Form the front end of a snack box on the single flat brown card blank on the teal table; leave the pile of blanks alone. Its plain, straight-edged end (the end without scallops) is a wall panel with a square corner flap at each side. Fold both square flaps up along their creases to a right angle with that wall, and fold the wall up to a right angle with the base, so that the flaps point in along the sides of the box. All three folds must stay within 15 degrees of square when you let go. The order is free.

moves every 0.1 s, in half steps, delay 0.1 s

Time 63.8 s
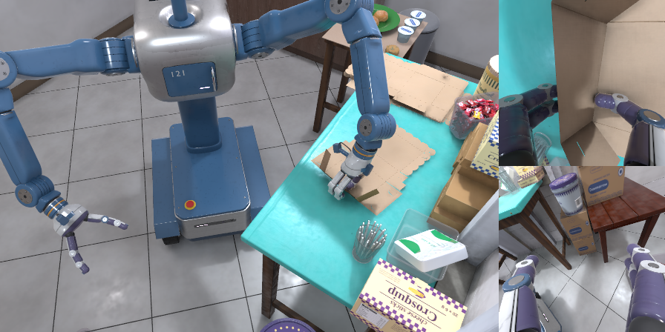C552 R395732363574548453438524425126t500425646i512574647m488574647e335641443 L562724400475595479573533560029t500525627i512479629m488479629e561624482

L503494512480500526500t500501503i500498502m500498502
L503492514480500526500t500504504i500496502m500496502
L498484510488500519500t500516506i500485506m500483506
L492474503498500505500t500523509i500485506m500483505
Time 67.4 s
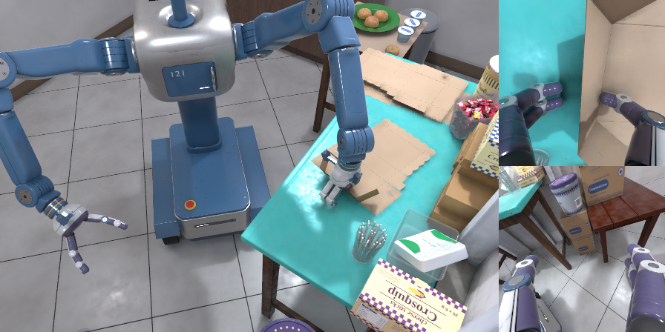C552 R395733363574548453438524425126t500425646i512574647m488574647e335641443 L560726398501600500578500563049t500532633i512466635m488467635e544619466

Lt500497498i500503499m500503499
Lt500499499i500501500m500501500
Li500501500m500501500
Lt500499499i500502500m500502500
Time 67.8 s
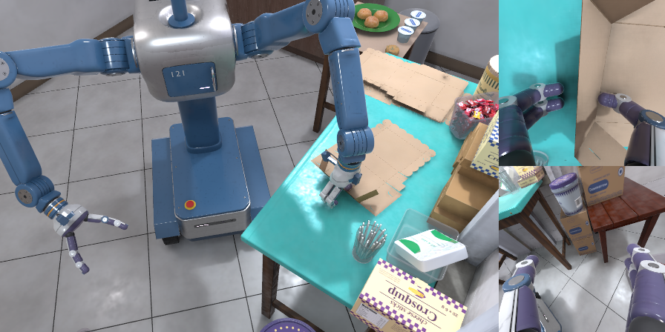C552 R395733363574548453438524425126t500425646i512574647m488574647e335641443 L560726398501600500578499563045t500530631i512469632m488469632e544619466

Lt500498499i500500499m500499499
L505508509499500502500t500496499i500505499m500505499
L505508509496500505500t500496499i500500499m500500499
L503506508493500510500t500494499i500502499m500502499
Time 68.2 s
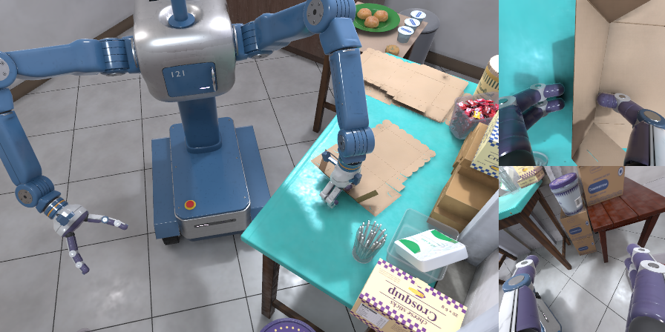C552 R395733363574548453438524426126t500425646i512574647m488574647e335641443 L560727399500600499578501562041t500528629i512471631m488470631e545620466

L501504507490498513500t500494499i500502499m500502499
L501502507488498517500
L501502507485500520500t500498501i500500499m500500499
L501500507484500521500i500499500m500500499
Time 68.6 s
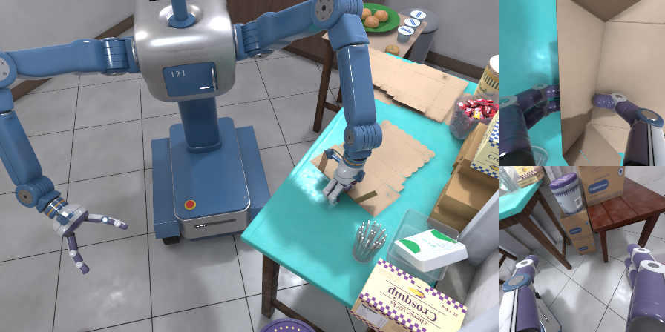C552 R395733363574548453438524425126t500425646i512574647m488574647e335641443 L560727399491599492577512562035t500524627i512472630m488472630e550620471

L503500508483500523500t500498501i500501500m500501500
L505500509483498525500t500497500
L504498511480498526500t500497500i500502500m500502500
L504498511480500526500t500496500i500502500m500502500
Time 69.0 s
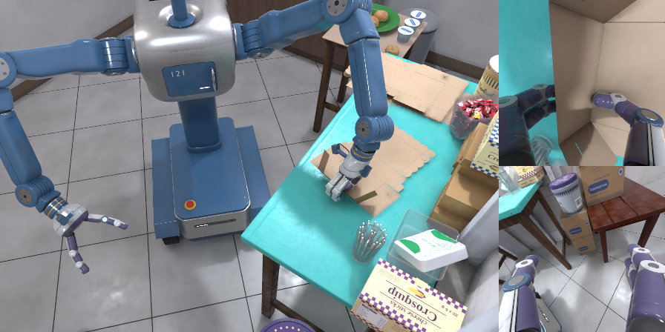C552 R395732363574548453438524425126t500425646i512574647m488574647e335641443 L561725399476595481574530560033t500523628i512473630m488473630e558623479

L503496512480500526500i500502500m500502500
L502496512480500526500t500497500i500502500m500502500
L502494512480500526500t500498500i500502500m500502500
L499486508488500519500t500501502i500500501m500500501
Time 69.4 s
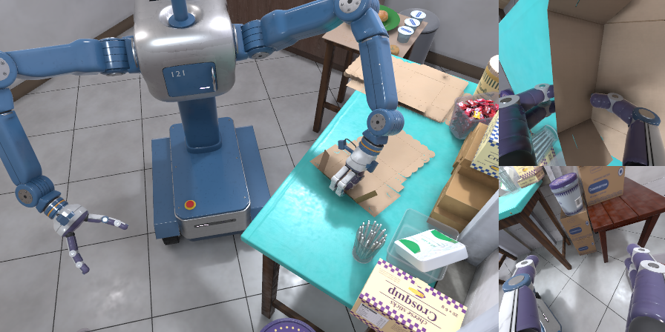C552 R395733363574548453438524425126t500425646i512574647m488574647e335641443 L561723400462587469568550554027t500519627i512475630m488475630e567628488

L492472503498500505500t500508505i500495504m500495504
L490470502503500497500t500516507i500489506m500490506
Lt500516507i500489506m500489506
Lt500511504
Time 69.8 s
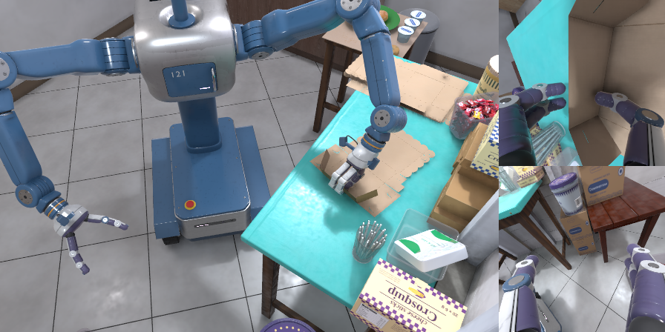C552 R395733363574548453438524426126t500425646i512574647m488574647e335641443 L560718399459585467567553553044t500530633i512468635m488469635e568629491

L502498510500498500500
hold
Lt500501500
Lt500499498i500501498m500501498
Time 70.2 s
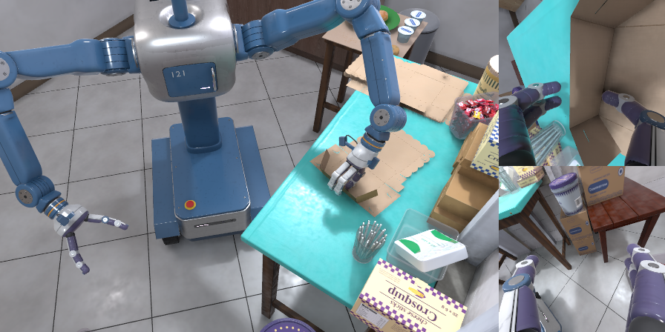C552 R395733363574548453438524426126t500425646i512574647m488574647e335641443 L560718399459585467566553553057t500537636i512464637m488463637e568628491

L502502510504502495500t500498498i500501500m500501500
L506508511509502489500t500496498i500502500m500503500
L507512514514502482500t500498497i500504495m500505495
L507514514518500479500t500497496i500503496m500503496
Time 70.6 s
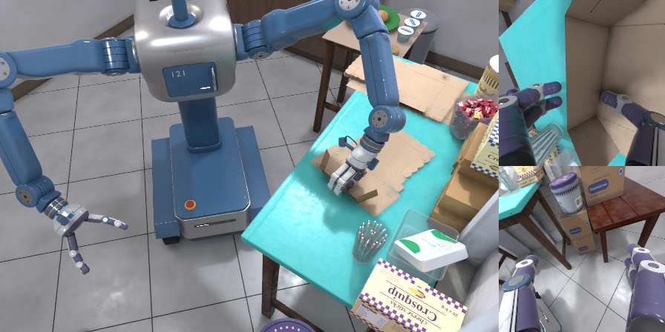C552 R395733363574548453438524426126t500425646i512574647m488574647e335641443 L561720399463588471569547554052t500535634i512465636m488465636e566627489

L509516515518500479500t500500501i500501500m500499500
L510514513514500482500t500500499i500503498m500503498
L508512512507500488500t500498498
L504512511t500497497m500503497
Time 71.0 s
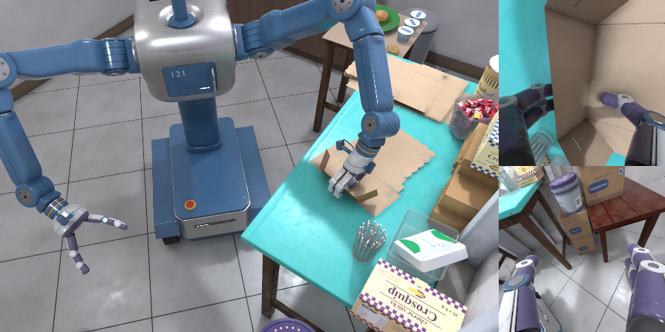C552 R395733363574548453438524426126t500425646i512574647m488574647e335641443 L562724401475595481575531558047t500533632i512469632m488469633e561624483

L504508511498498504500t500497499i500503499m500503499
L505504513493498510500t500498500i500505500m500505500
L505502513492500514500t500494501i500505500m500505500
L506502516489500515500t500497500i500501499m500500499
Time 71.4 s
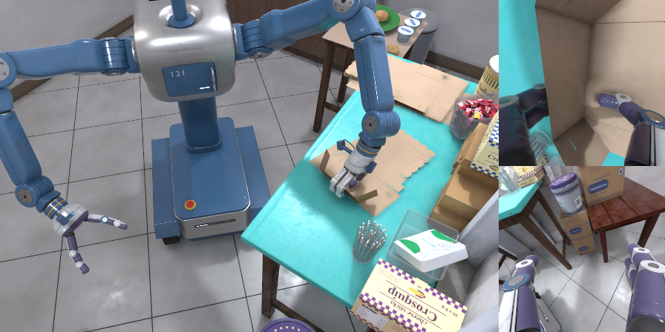C552 R395733363574548453438524426126t500425646i512574647m488574647e335641443 L563724402474594479574534558038t500529629i512474631m488474631e563625484

L504502515489500515500t500496500i500501499m500501499
L505504513489500515500t500495498i500502498m500503498
L502504512492500514500i500503499
Lt500496500i500503499m500503499
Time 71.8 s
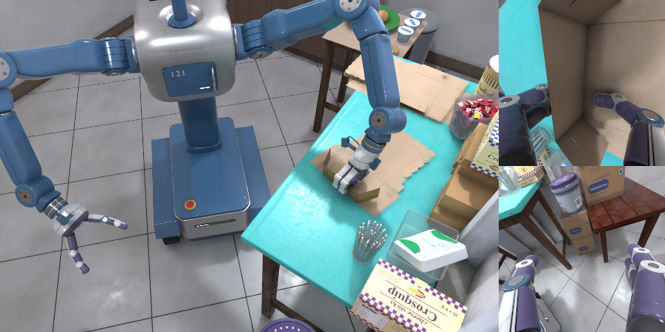C552 R395733363574548453438524425126t500425646i512574647m488574647e335641443 L565723403467590473572543555031t500523627i512475630m488475630e567628489

Li500503500m500503500
Lt500498501
Lt500498501i500503500m500503500
L500504511498498505500t500498500i500503499
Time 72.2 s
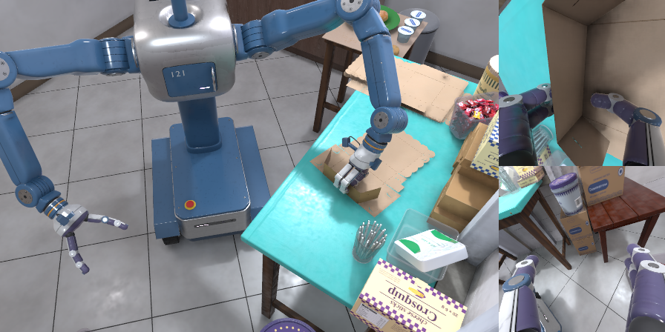C552 R395733363574548453438524425126t500425646i512574647m488574647e335641443 L565723402465589472571545554025t500520627i512478630m488478630e568630490

L502502512497498507500t500498500i500503499m500503499
Lt500498500i500503499m500503499
hold
L496496509t500500501i500502500m500502500
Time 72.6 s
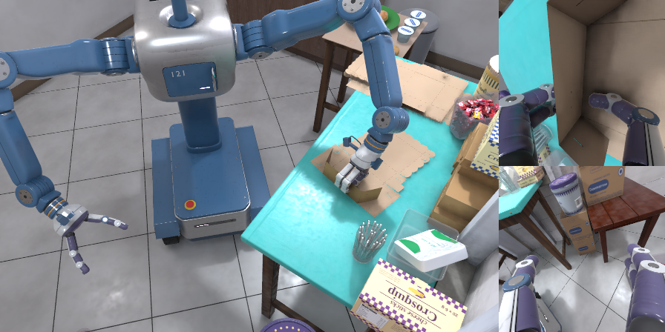C552 R395733363574548453438524425126t500425646i512574647m488574647e335641443 L565723403463588471570547554020t500517627i512480629m488480629e569631491

L495488507t500503502i500500501m500500501
L494472504t500508503i500495502m500495502
L494452504501500498500t500506502i500497501m500497501
L493442506503502493500t500509502i500493501m500493501
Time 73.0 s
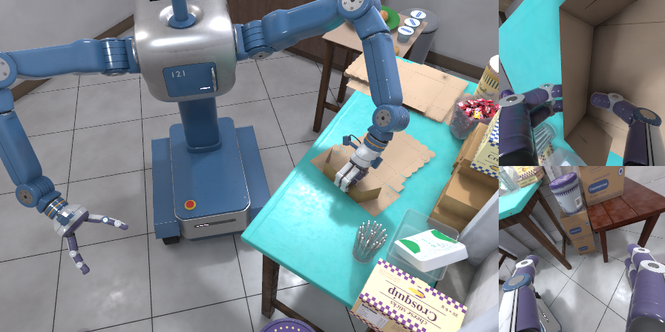C552 R395733363574548453438524426126t500425646i512574647m488574647e335641443 L564720402463588471569547554026t500522629i512479630m488479630e569630492

L496440509507506490500t500503500i500497500m500497500
L496444518506520485500t500507500i500492500m500492500
L494452530503540477500t500502500i500497500m500497500
L486466546500566474500t500507502i500493502m500493502
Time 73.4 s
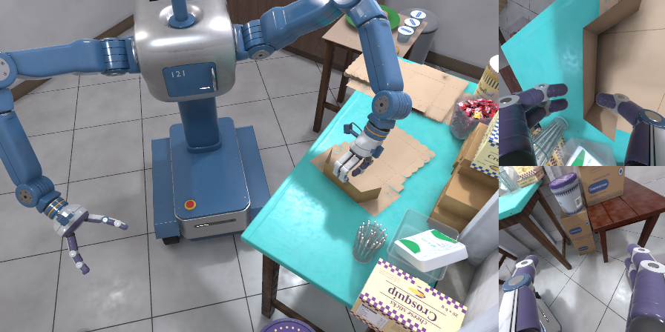C552 R395733363574548453438524426126t500425646i512574647m488574647e335641443 L563708403469592477579539548039t500529630i512472631m488472631e564623493

L482478562501588472500t500502501i500501500m500501500
L480490570502602475500t500505503i500494503m500494503
L478496571505604478500t500504502
L478502567505600483500
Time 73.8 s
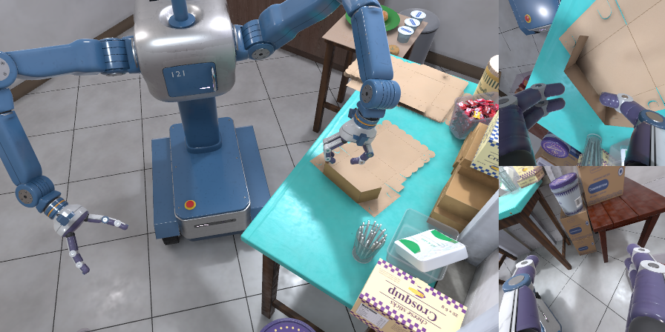C552 R395733363574548453438524426126t500425646i512574647m488574647e335641443 L559705415478598495597521488049t500534632i512468633m488468633e561617496

L479508558506594487500
L484516546504582491500
L491524531502564495500
L496534520502542496500
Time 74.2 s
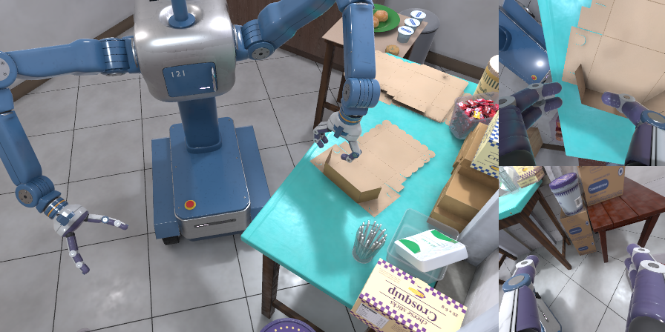C552 R395733363574548453438524426126t500425646i512574647m488574647e335641443 L555707425489599508572514432054t500536633i512465634m488465634e558613497

L498542514503524499500
L500546509
L501546507500502500500
L501532507
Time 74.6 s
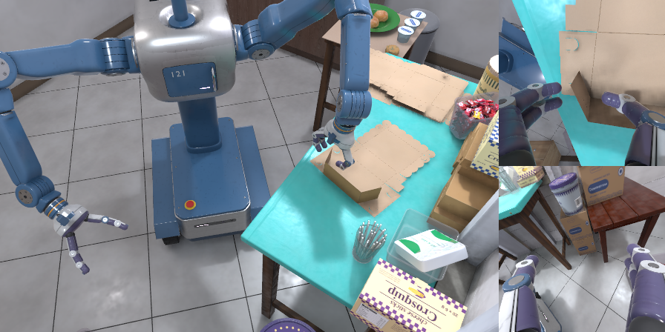C552 R395733363574548453438524426126t500425646i512574647m488574647e335641443 L555717426491599511561514422054t500536633i512465634m488465634e558615493

hold
hold
hold
hold
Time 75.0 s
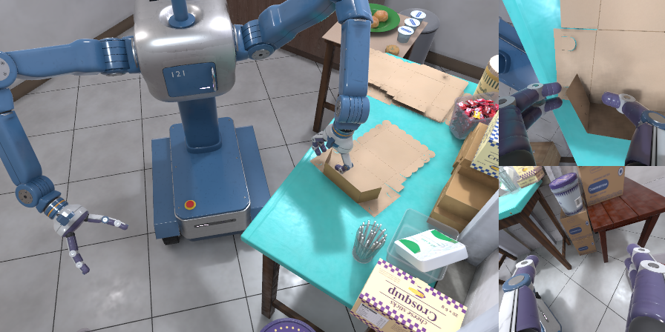C552 R395733363574548453438524426126t500425646i512574647m488574647e335641443 L555720426492599511561514422054t500536633i512465634m488465634e559616491

hold
L502498510
hold
hold
hold
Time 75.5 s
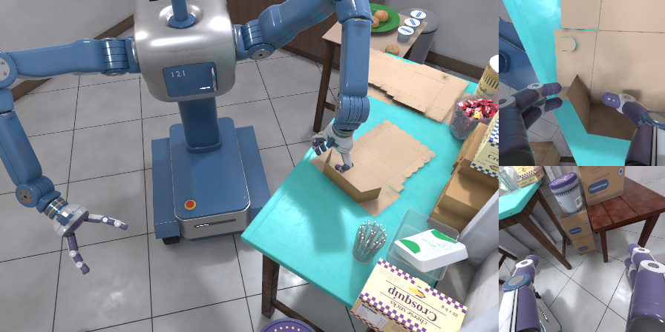C552 R395733363574548453438524426126t500425646i512574647m488574647e335641443 L555720426492599511561514422054t500536633i512465634m488465634e559617492

L506512507t500499499i500501500m500501500
L511528505t500497496i500503496m500503496
L510532502504500502500t500497499i500502500m500502500
L508526501507500505500t500496498i500504498m500504498
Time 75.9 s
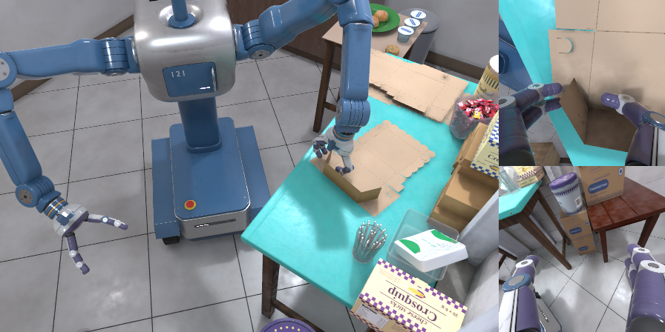C552 R395733363574548453438524426126t500425646i512574647m488574647e335641443 L556724426491599511561514422050t500534631i512467632m488467632e560618491

L505512502512500507500t500500501i500501500m500501500
L503502503517500512500t500499501i500502499m500502499
L504498502518500514500t500498502i500503499m500503499
L504500502518500514500t500496500i500505498m500505498
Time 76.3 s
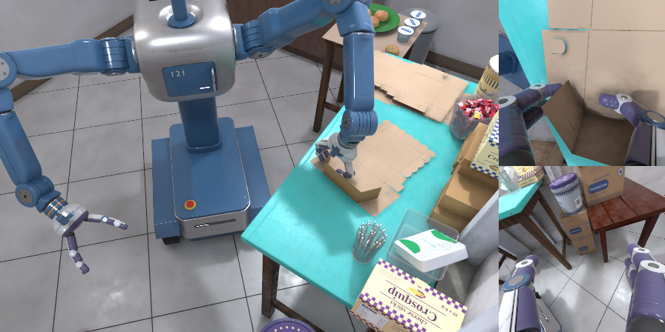C552 R395733363574548453438524426126t500425646i512574647m488574647e335641443 L557725425486597520559524423044t500530629i512469632m488469632e558620483

L504500502516500513500t500496498i500506497m500506497
L504502502515498511500t500495498i500506498m500506498
L504502502515498511500
L503502503515500511500t500497501i500503500m500503500
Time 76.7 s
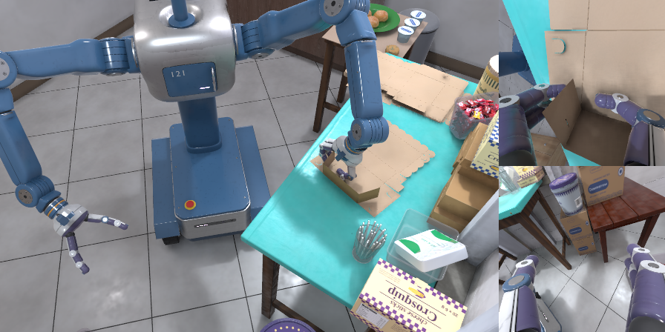C552 R395733363574548453438524426126t500425646i512574647m488574647e335641443 L558724424479594528558535426033t500525627i512475629m488476629e556622477

L503502503516500513500t500498501i500503500m500502500
L502502505515500511500t500498501i500503500m500502500
L499504506509500508500t500497501i500503500m500503500
L499506508507500505500i500503500m500503500
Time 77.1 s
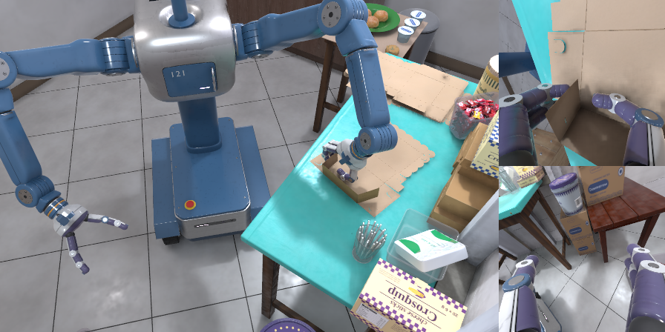C552 R395733363574548453438524426126t500425646i512574647m488574647e335641443 L559723423473590535555544429027t500522627i512478629m488478629e554625471

Lt500497501i500503500m500504500
Lt500497500i500503500
hold
Lt500499501
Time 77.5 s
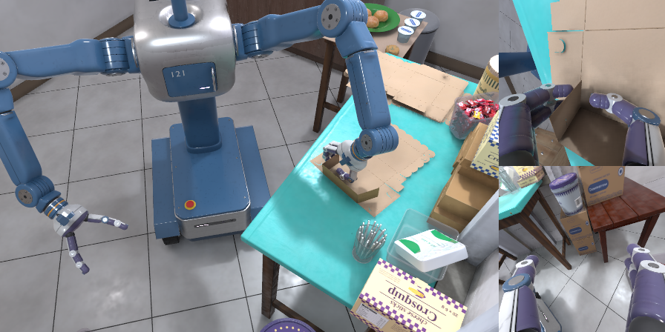C552 R395733363574548453438524426126t500425646i512574647m488574647e335641443 L559723423472589536555545429020t500518627i512482629m488481629e554625470

Lt500501502
L498504510502500501500i500500501m500501501
L500506511497500497500m500500501
L500508509492500492500t500502502i500499501
L500510509489498491500m500499501
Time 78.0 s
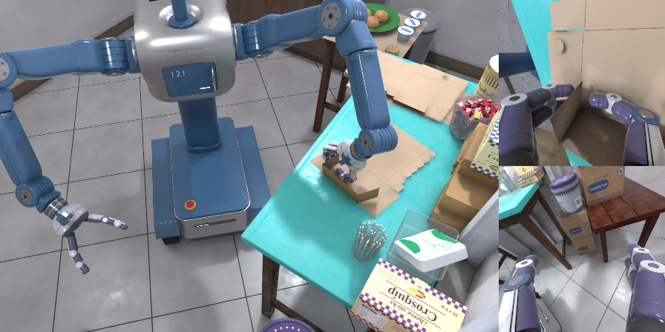C552 R395733363574548453438524426126t500425646i512574647m488574647e335641443 L559724423474590534555543429019t500518628i512482630m488482630e554625471

L500510509487498490500t500505501i500496500m500497500
L500508511489500491500t500507502m500497500
L498504510492500494500t500510502i500495500m500495500
L497500512493498495500t500511502
